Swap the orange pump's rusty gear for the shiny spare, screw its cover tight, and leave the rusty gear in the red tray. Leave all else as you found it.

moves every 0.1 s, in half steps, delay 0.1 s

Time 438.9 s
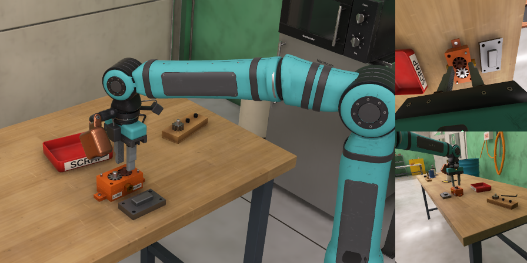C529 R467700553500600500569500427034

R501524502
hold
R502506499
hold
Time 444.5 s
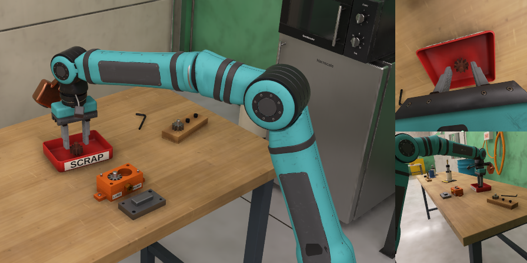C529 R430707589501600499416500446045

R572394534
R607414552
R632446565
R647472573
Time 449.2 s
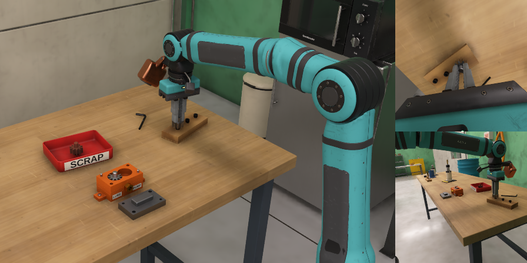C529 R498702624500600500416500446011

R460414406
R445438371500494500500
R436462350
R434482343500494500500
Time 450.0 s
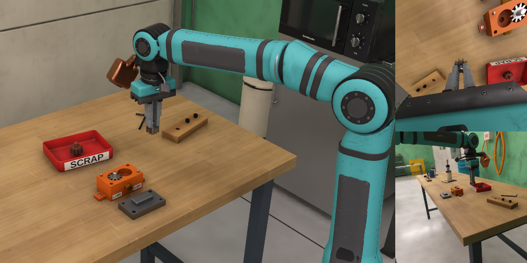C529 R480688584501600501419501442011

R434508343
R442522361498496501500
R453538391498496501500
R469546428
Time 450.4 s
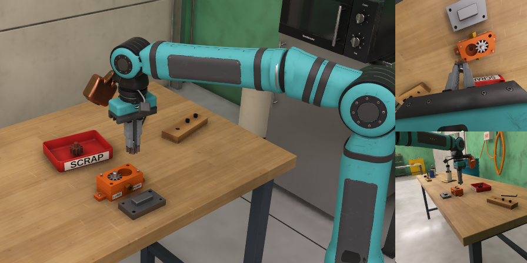C529 R470690560501600501420501439011

R484546461
R495536485
R501526496
R502516499
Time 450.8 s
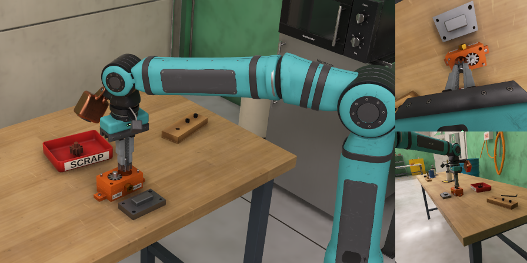C529 R467697553501600500421500439011

hold
hold
hold
hold
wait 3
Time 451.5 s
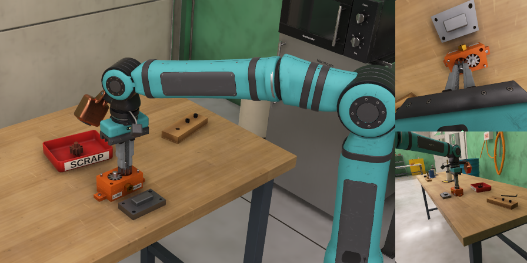C529 R467699553501600500421500439011

hold
hold
R503498501
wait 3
R502498499500502500500
R502500499
R502502499
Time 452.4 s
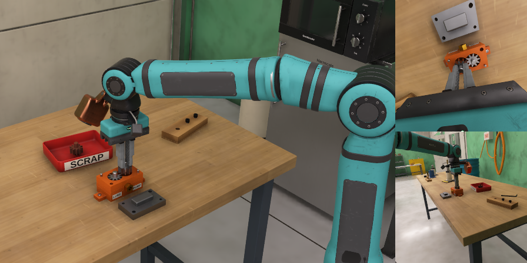C529 R467699553501600500421500439011

R502502499
R502502499
R502504499
R502506499
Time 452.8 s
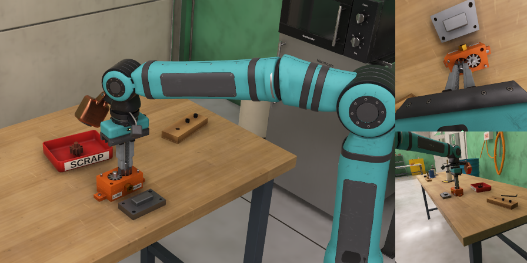C529 R467700553501600500420500439011

R502506499
R502508499
R502508499
R502510499
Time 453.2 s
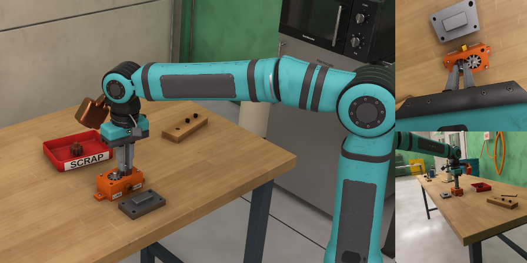C529 R467702553500600500420500439011

R502510499
R503510501
R503506501
R503504501
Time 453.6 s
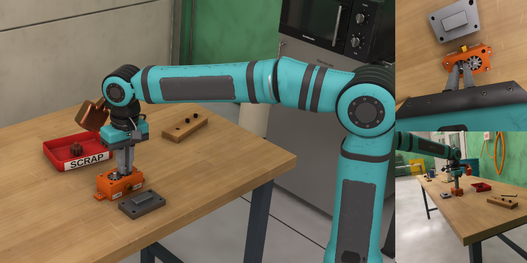C529 R467704553500600500420500439011

hold
hold
hold
R502498499
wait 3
R502498499500500500510
R502498499500500500509
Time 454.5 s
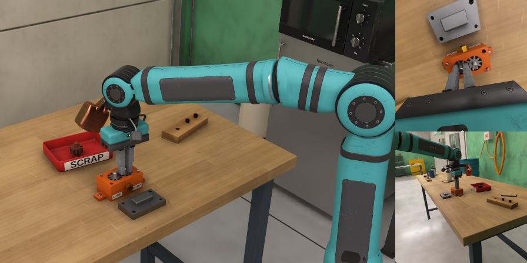C529 R466704553500600500420500439011

hold
hold
R502490499500502500500
R502470499502510499500
R508452493503528501500
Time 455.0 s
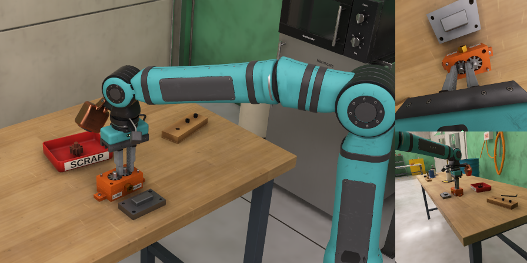C529 R467704553501600499420500440020

R519444475501566502500
R532450454500600500500
R543466436500626500500
R548484426500634500500
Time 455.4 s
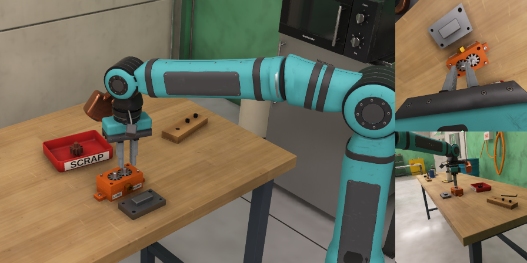C529 R469697551500600500407500464020

R549500424500636500500
R547512431500630500500
R537524444499616498500
R526532462499592498500
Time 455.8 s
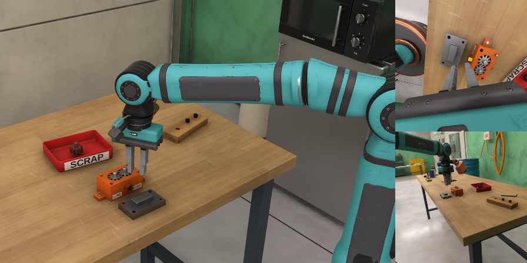C529 R476696539500600500407500537020

R514534479498560501500
R508526491500534500500
hold
hold
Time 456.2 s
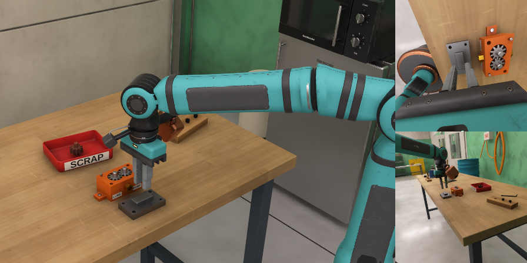C529 R479701534500600500430500572020

R502500499
hold
hold
R501516497498502501518
R499534498
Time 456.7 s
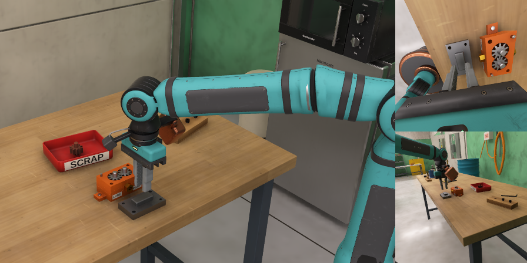C529 R479702534500600500432500573020

R499546498500504500500
R499544498
R502534499
R502524499
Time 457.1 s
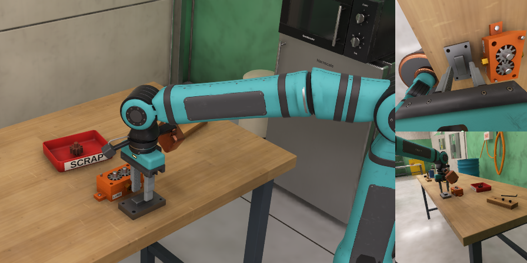C529 R479708534501600500433501574038

hold
hold
R502500499
hold
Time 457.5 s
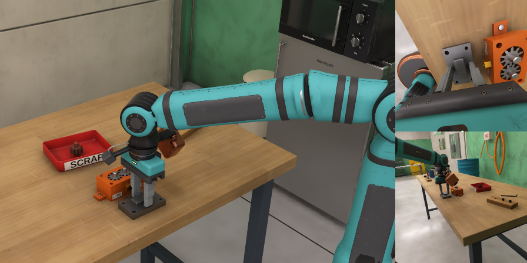C529 R479711534501600500433500575038

hold
R502498499500500500462
hold
hold
hold
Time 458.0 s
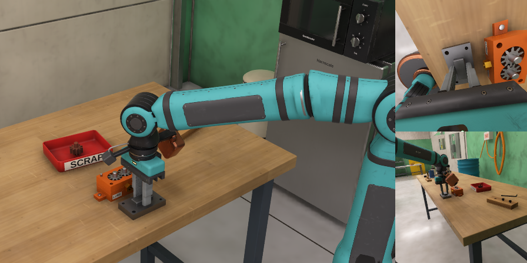C529 R479711534501600500433500575023

R502482499
R502458499
R499418503
R492378509501498502500
R472368532
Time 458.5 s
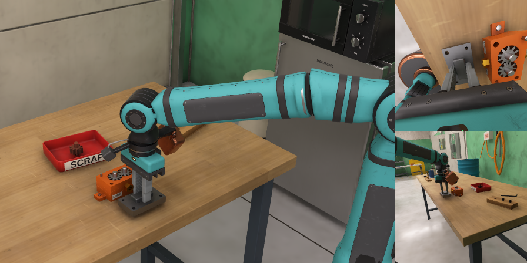C529 R479707534501600500433501575024

R443394566
R425440587500498500500
R423482587
R441508567500498500500
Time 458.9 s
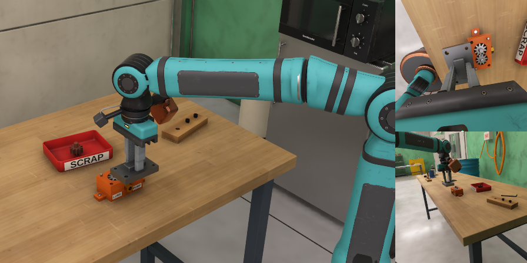C529 R472690542500600500432500574024

R466518540
R485522519
R496518508
R499512503
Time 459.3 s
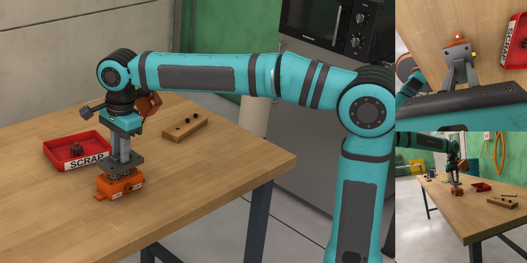C529 R464693550500600500432500573024

hold
hold
hold
hold
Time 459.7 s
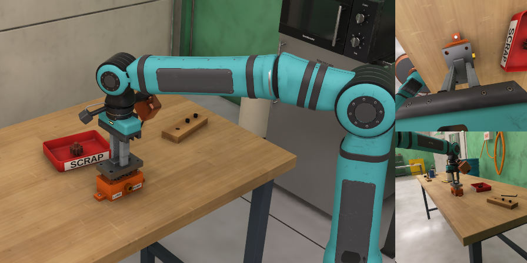C529 R464695551500600500432500573024

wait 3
R501494497
R501496497
R501500497
R502502499
R504502499
R504502499
